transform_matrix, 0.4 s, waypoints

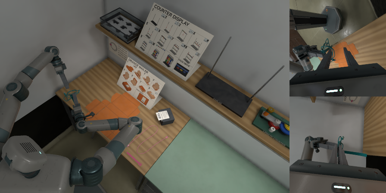R 627 -25 1142, 93 37 0, 0 0 -100, 5. L 709 43 1146, -42 -28 -87, 81 32 -49, 50. Base. Camera -154 -392 2308, 57 -10 -82, -1 -99 11
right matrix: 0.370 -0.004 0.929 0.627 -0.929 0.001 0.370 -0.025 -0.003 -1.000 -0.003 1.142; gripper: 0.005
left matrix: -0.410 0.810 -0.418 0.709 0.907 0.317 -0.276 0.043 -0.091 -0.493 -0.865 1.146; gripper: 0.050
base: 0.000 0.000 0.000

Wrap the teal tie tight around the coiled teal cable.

right matrix: 0.371 -0.008 0.929 0.631 -0.929 -0.004 0.371 -0.045 0.001 -1.000 -0.009 1.142; gripper: 0.000
left matrix: -0.468 0.879 -0.090 0.739 0.762 0.351 -0.544 0.062 -0.446 -0.323 -0.834 1.126; gripper: 0.045
